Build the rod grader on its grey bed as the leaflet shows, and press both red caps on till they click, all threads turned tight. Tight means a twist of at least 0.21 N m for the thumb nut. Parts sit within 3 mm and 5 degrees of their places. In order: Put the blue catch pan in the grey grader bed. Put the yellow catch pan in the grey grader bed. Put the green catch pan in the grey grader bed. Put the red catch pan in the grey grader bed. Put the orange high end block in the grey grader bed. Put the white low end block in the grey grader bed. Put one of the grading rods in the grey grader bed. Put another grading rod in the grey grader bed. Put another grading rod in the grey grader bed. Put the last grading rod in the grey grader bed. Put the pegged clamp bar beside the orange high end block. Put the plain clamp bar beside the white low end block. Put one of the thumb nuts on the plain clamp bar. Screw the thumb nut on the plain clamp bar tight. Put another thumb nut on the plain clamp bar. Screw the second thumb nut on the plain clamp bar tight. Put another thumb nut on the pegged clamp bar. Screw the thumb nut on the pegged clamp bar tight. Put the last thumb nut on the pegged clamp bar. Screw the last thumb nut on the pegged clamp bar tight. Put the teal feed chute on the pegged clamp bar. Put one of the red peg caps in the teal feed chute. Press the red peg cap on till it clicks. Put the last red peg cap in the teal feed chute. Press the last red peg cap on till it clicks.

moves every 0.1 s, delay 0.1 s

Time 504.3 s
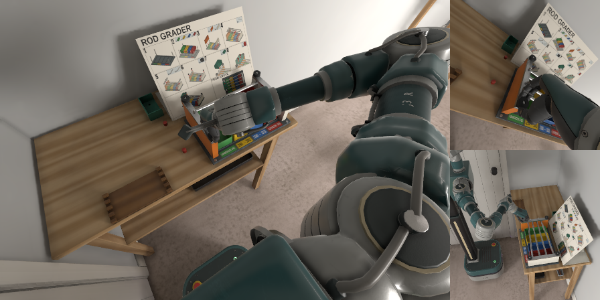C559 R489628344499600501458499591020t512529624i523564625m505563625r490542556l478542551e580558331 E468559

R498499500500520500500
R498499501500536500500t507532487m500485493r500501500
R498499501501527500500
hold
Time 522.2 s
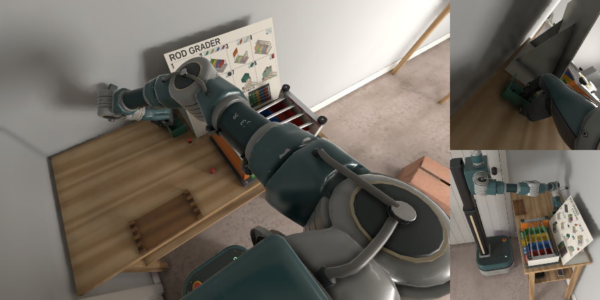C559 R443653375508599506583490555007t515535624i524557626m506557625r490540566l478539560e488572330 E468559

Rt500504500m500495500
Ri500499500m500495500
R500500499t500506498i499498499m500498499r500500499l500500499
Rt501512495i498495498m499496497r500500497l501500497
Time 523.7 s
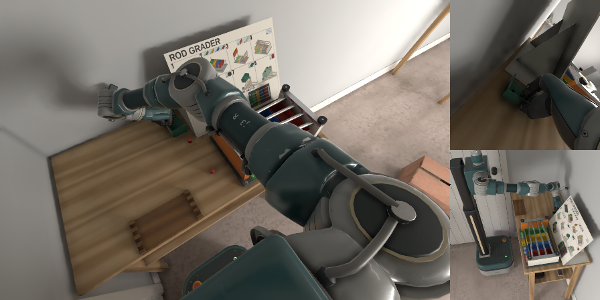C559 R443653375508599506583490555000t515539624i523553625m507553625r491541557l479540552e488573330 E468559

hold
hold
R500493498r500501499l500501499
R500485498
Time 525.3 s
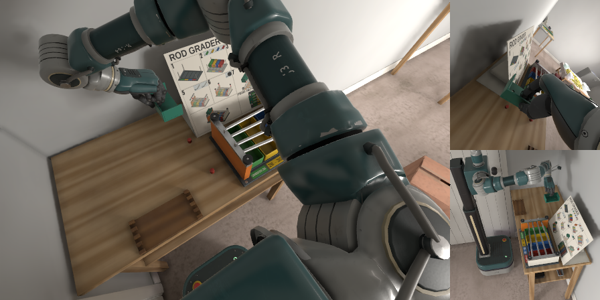C559 R450605354508599507582490556000t515539624i523553625m507553625r490542556l478542551e502535337 E468559

R537478484499501499500e525460493
R543479500499502499500e537473499
R547485504e544484503
R549493500
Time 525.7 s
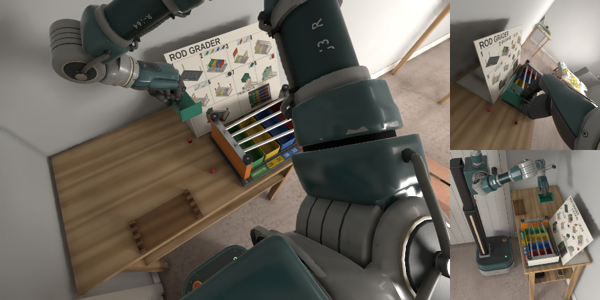C559 R469595350508599507583490555000t515539624i523553625m507553625r490542556l478542551e519516335 E468559

R548503490
R545511481500501499500
R540521478
R534529479
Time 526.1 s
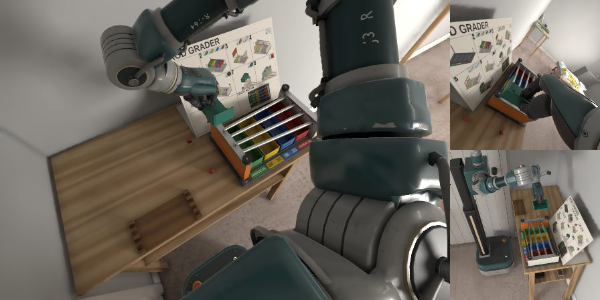C559 R487598345508599507583489554000t515539624i523553625m507553625r490542556l478542551e532516336 E468559

R525535484
R515535490500501500500
R506527495
R502517497
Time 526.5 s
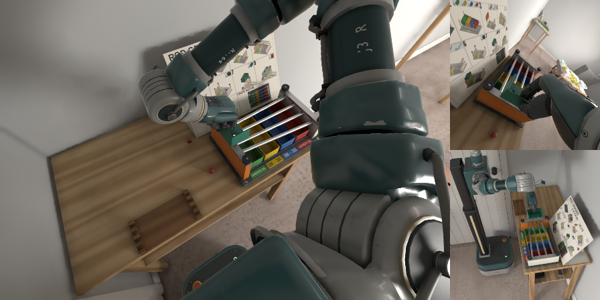C559 R496614340508599507584489554000t515539624i523553625m507553625r490542556l478542551e536525340 E468559

R500508498
hold
hold
hold
hold
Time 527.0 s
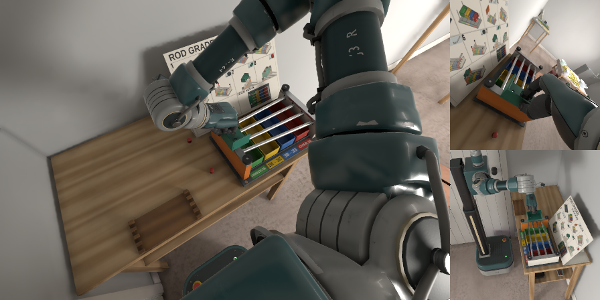C559 R497616339508599507584489553000t515539624i523553625m507553625r490542556l478542551e536526340 E468559

R499501499501500499500
R498503499502500498500
R498507498503500497500
R498510498503501497500
R499510498
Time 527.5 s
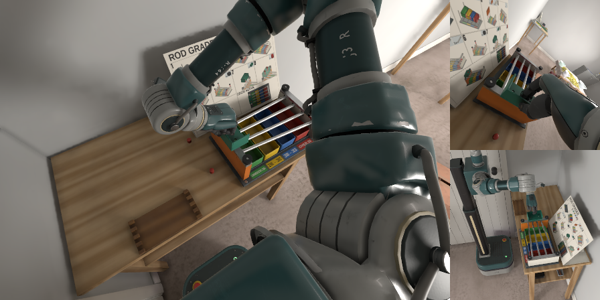C559 R496618340511599509584486553000t515539624i523553625m507553625r490542556l478542551e532527341 E468559

R500508499
R500505499501500500500
hold
hold
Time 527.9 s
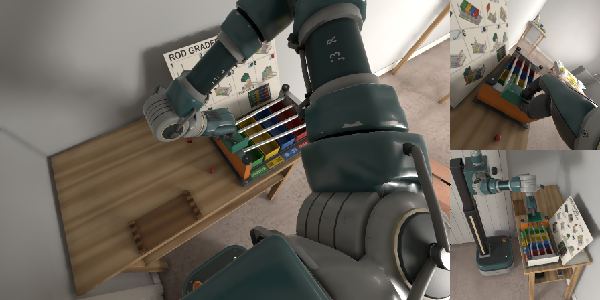C559 R496622340512599511584484552000t515539624i523553625m507553625r490542556l478542551e530530341 E468559

hold
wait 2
R500502498
R500504498500499500500
R500506499
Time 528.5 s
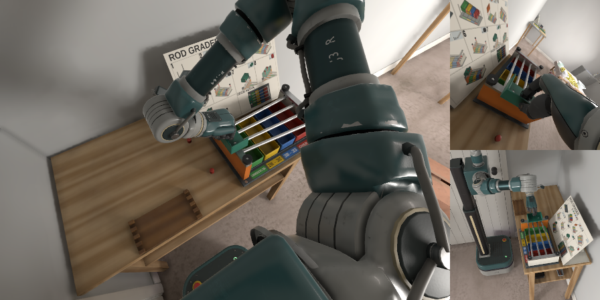C559 R496622340512599511584484552000t515539624i523553625m507553625r490542556l478542551e529530342 E468559

R500506499
R500503498
R500500498
hold
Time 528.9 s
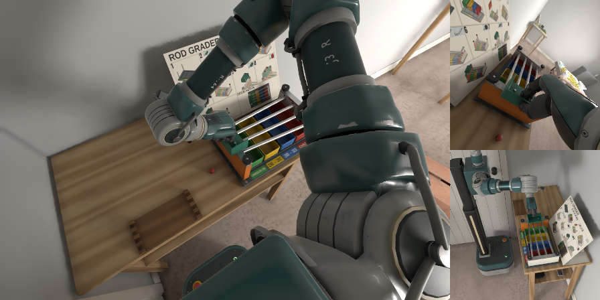C559 R496624340512599511583484553000t515539624i523553625m507553625r490542556l478542551e529531342 E468559

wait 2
R500500499t501508497i499496498m499496498
Rt500501500i500499500m500499500
Rt500499500i500501500m500501500
Rt500499500i500502500m500502500
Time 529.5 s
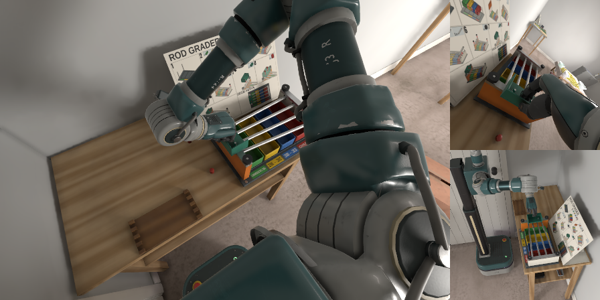C559 R496624340512599511583484553000t515538624i523553625m507553625r490542556l478542551e529531342 E468559

Rt500499500i500503500m500503500
Rt500498500i500503500m500503500
Rt500494500i500506500m500506500r500500503l500499503
Rt500495500m500506500r500499503
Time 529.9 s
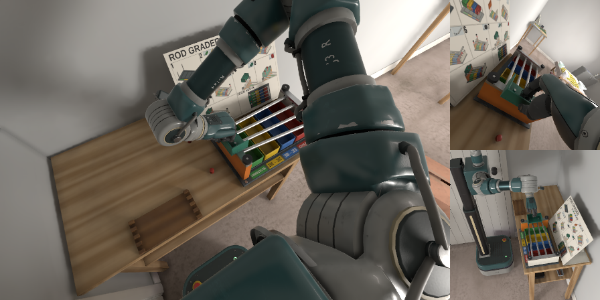C559 R496625340512599511583484553006t515536624i523557625m507557625r490542556l478542551e529531342 E468559

Rt500497500i500504500r500498507l501498506
Rr500499505
Rr500500504l500500503
Rr500500503l500500502
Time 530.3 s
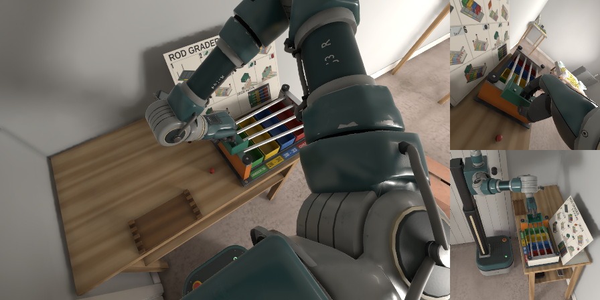C559 R496625340512599511583484553015t515532624i523561625m507562625r490540562l479540556e529531342 E468559

Rl500500502
Rr500500502
hold
R500496499l500499501
R500490499
R500485498t500495500i500505500m500505500
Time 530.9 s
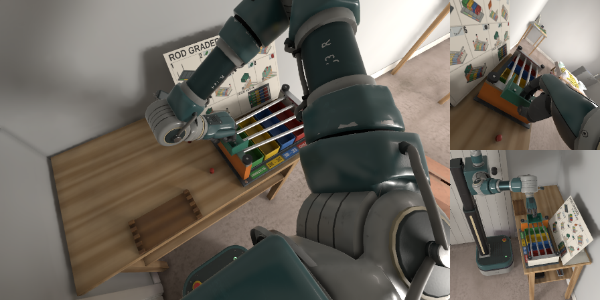C559 R496623340512599511583484553015t515532624i523561625m507562625r490540566l478539559e530530342 E468559

R500484498500501500500
R498484497499503501500i500505500
R495483495499506502500
R487483489498510504500
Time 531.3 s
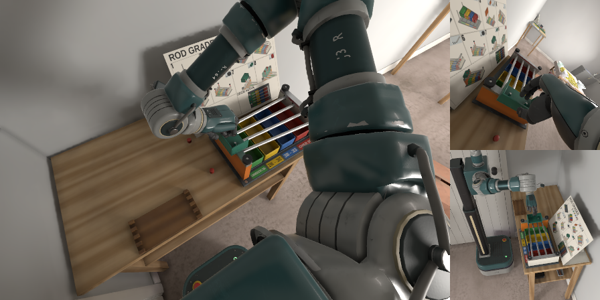C559 R496618339512599510584485551024t515527624i523566625m507567625r490540566l478539560e532527341 E468559

R477483479497513506500
R473488474497515506500
R477495475497515507500
R487504483497515507500
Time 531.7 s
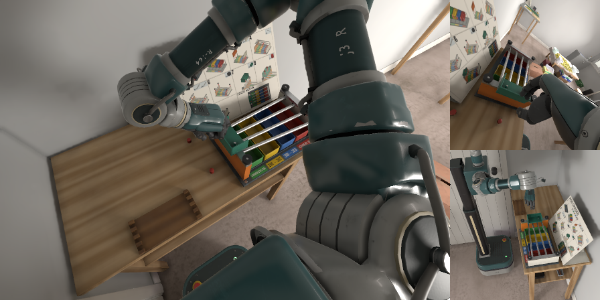C559 R488611332505600505593493536025t515527624i523567625m507567625r490540566l478539560e528525340 E468559

R501511492497515507500
R508522499498515507500
R509537501499514507500e514521507
R506548500499513507500e507527507
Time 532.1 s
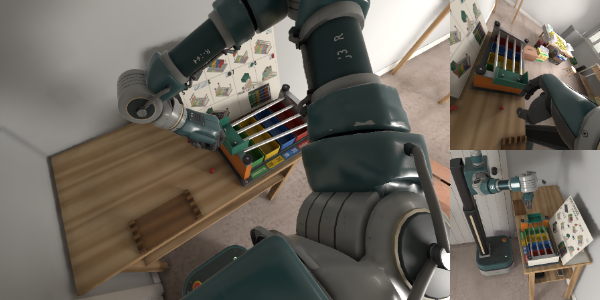C559 R486616328496600501599504514025t515527624i523567625m507567625r490540566l478539560e531530342 E468559

R503553499499513507500e505534507
R502550499500512506500e509541507
R502544499501509505500e509539505
R501534499501507504500
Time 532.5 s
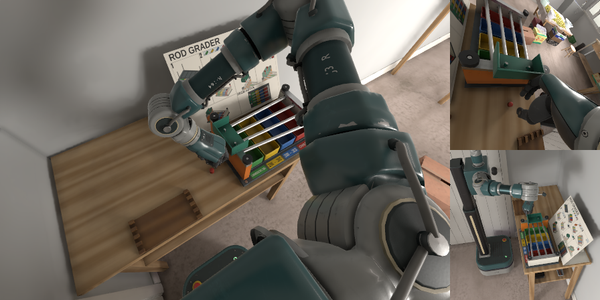C559 R487638328486599502599514494025t515527624i523567625m507567625r490540566l478539560e534544345 E468559

R500522499500504503500
R500511499500502501500
R501504498
hold
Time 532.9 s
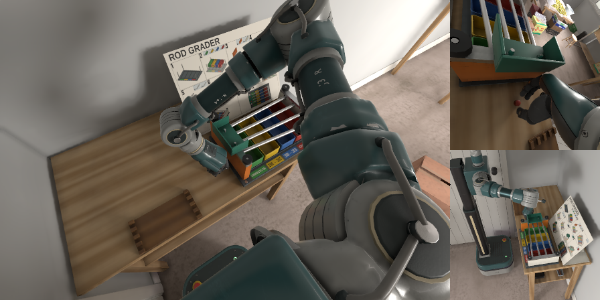C559 R488649328483598503598518487025t515527624i523567625m507567625r490540566l478539560e534552345 E468559

hold
hold
R499500499
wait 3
R500502499
R500506500500500501500
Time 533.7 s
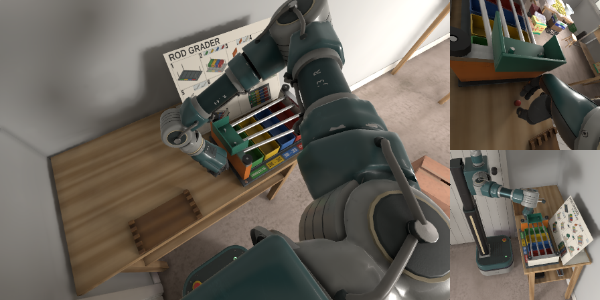C559 R487649328483598503598518487025t515527624i523567625m507567625r490540566l478539560e534552345 E468559

R500512500
R500516499
R499514498
R499509499e501509500
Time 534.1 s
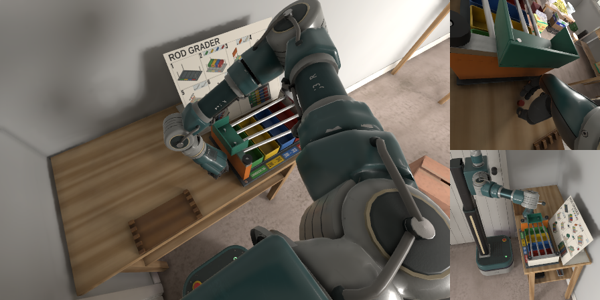C559 R487655328482598503598518487025t515527624i523567625m507567625r490540566l478539560e533555345 E468559

R500504499e504506500
Re503503500
hold
Rt500503500i501499500m500497500
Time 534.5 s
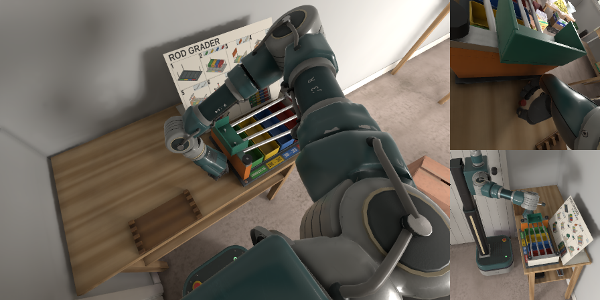C559 R487656329482598503597518487025t515527624i523566625m507567625r490540566l478539560e534558345 E468559

Rt500506500i500497500m500495500
hold
Rt500505500i500496500m500495500
Rt500504500i500496500m500495500
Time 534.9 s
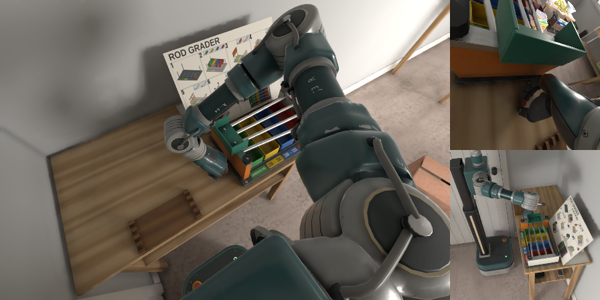C559 R487656329482598503597518487016t515532624i523564625m507562625r490540566l478539560e534558345 E468559

Rt500504500m500495500
Rt500499500i500496501m499500500
Ri500496500
Ri500495500
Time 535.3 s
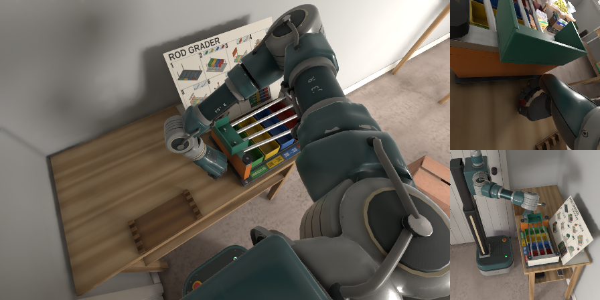C559 R487656329482598503597518487013t515532625i524558626m506561626r490540566l478539560e534558345 E468559

Ri500494500
hold
Rt500503499i500499499m500499499
Rt501509498i499499499m500497499r500500499l501501499
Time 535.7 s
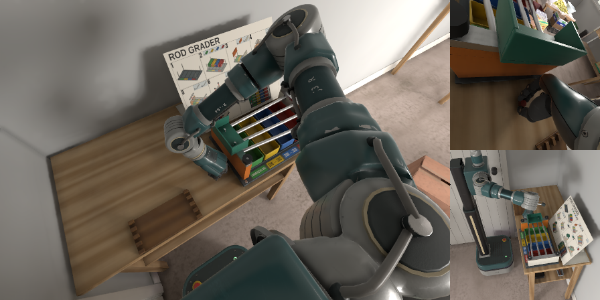C559 R487656329482598503597518487012t515531625i524554626m506561625r490540566l478539560e534558345 E468559

Rm500497499r500500497l501500497
Rt501506499i499498499
Ri499496498m500497499r500500497l500500497
Rt501506498r500500497l500500497
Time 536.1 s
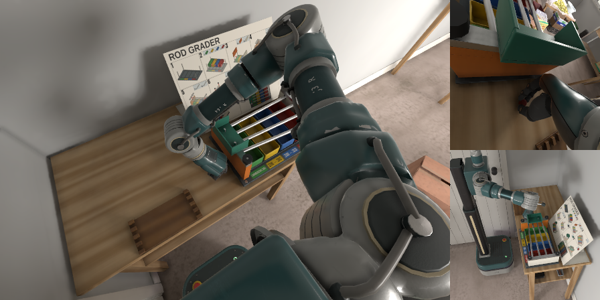C559 R487656329482598503597518487009t515534624i523556625m506560625r490540563l479539557e534558345 E468559

Rt501507498
Rr500500497l501501498
R500499499m500497499r500500497l501501498
R500496499
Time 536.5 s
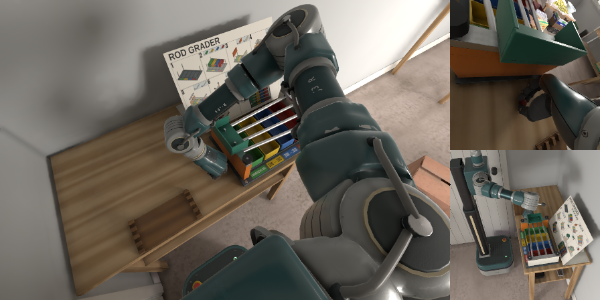C559 R487656329482598503597518487008t515534624i523555625m506559625r490540560l479540554e534558345 E468559

R498492499
R493490498r499501499l500501499
R486489497
R477483497
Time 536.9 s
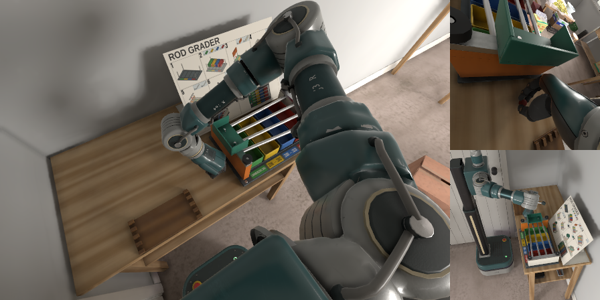C559 R486653328482598503597518487008t515534624i523555625m506559625r490541558l479541553e533556345 E468559

R471475497m500496498r500501499l500501499
R475465499
R482456502
R489451504
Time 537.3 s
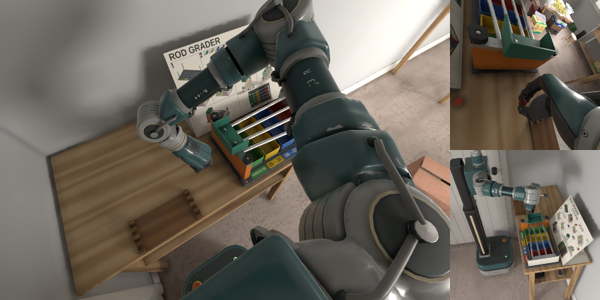C559 R475640328482598503597518487008t515534624i523555625m506559625r490542557l478542552e527552345 E468559

R494450504t501508498i499496499r500501499
R499450504t501509497i499495498m500496498e510473497
R504452503t501510497m500495498e513472496
R514457500
